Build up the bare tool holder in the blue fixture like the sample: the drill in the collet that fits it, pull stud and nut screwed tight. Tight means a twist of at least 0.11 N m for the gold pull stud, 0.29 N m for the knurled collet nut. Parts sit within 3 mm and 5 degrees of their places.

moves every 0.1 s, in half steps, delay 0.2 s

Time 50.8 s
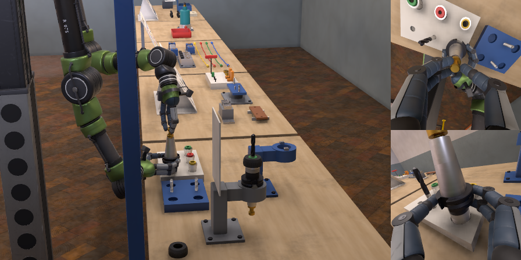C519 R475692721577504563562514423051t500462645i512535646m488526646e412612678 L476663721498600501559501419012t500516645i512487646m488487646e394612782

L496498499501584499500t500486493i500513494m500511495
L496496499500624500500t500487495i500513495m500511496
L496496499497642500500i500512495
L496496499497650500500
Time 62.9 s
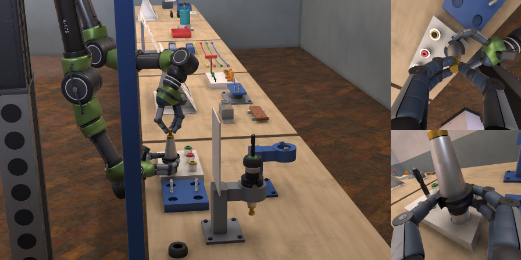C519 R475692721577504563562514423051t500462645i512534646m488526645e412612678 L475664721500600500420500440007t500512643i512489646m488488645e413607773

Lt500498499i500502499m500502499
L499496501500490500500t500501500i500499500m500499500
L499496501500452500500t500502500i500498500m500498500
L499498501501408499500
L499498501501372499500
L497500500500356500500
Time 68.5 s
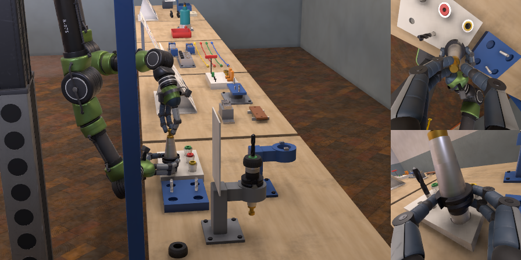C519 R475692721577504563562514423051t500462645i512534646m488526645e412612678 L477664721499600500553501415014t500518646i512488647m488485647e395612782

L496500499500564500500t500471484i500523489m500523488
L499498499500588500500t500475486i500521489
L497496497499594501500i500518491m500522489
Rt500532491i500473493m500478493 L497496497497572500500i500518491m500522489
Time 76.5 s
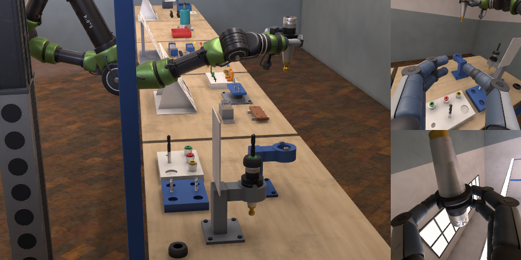C519 R569582698551497586415486550051t500460645i512532646m488523645e443605673 L463626747594507466466500406026t500522645i512479647m488479647e334598797

R496548501e503552500 L496554501e503554497
R496558501e500556500 L496566501e503560497
R496560501e500558500 L496566501e504560499
R494556500e500558500 L496562501e503560497
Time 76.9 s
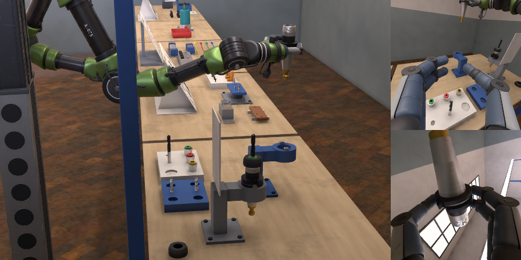C519 R569591698551497586415486550051t500460645i512532646m488523645e443613673 L463636747594507466466500406026t500522645i512479647m488479647e334605797

R494552500e503556500 L496558501e501560499
R494550500e503556500 L496558501e501560499
R496550501e503556500 L496558501e501560499
R496548501e503556500 L496556501e501558499
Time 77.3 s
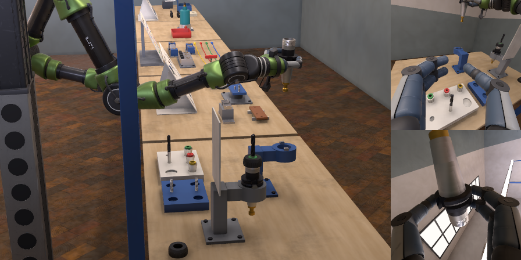C519 R569600698551497586415486550051t500460645i512532646m488523645e443622673 L463644747594507466466500406026t500522645i512479647m488479647e334615797

R496550501e503556500 L496556501e501558499
R496548501e503556500 L496554501e501558499
R496550501e503556500 L496556501e501558499
R496548501e503556500 L496554501e501558499
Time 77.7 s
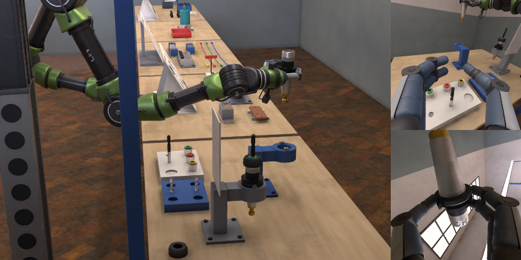C519 R569609698551497586415486550051t500460645i512532646m488523645e443631673 L462653747594507466466500406026t500522645i512479647m488479647e334624797

R496548501e503556500 L496556501e501558499
R496548501e503556500 L496556501e501558499
R496550501e503556500 L497556500e503558500
R496550501e503556500 L497556500e503558500
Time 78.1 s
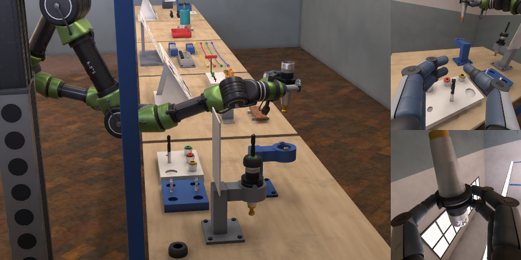C519 R569618698551497586415486550051t500460645i512532646m488523645e443640673 L462662747594507466466500406026t500522645i512479647m488479647e334633797

R496548501e503556500 L497554500e503558500
R496548501e503556500 L496554501e501558499
R496546501e503556500 L496554501e501558499
R496546501e503556500 L496554501e501558499
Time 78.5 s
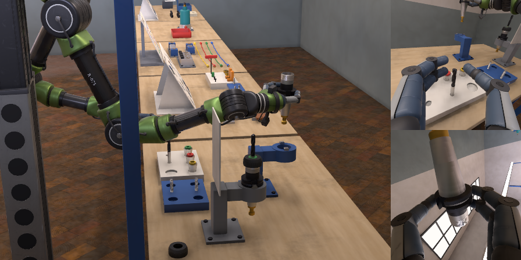C519 R569627698551497586415486550051t500460645i512532646m488523645e443649673 L463671747594507466466500406026t500522645i512479647m488479647e335642797

R496548501e503556500 L496556501e501558499
R497546503e503556500 L496552501e501558499
R497540503e506556500 L496546501e500558500
R497528503e506546500 L497534500e499548499
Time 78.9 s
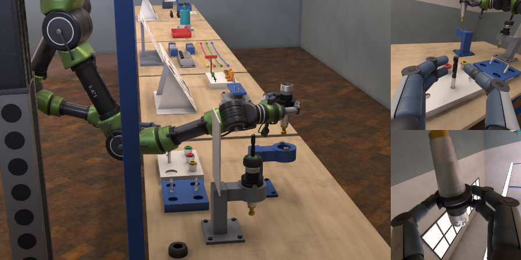C519 R569636698551497586415486550051t500460645i512532646m488523645e443658673 L462680747594507466466500406026t500522645i512479647m488479647e334651797

R496514501e504532499 L497522500e500534500
hold
hold
hold
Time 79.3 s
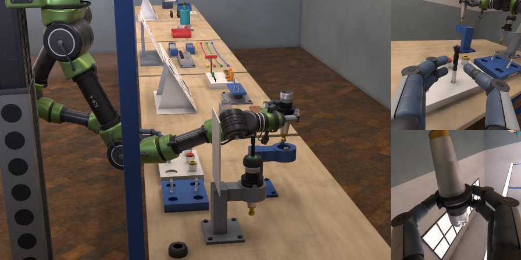C519 R569640698551497586415486550051t500460645i512532646m488523645e443664673 L462684747594507466466500406026t500522645i512479647m488479647e334657797

hold
R497512503499500499500
R499532504496498496500
R500554506
R500568506496498496500
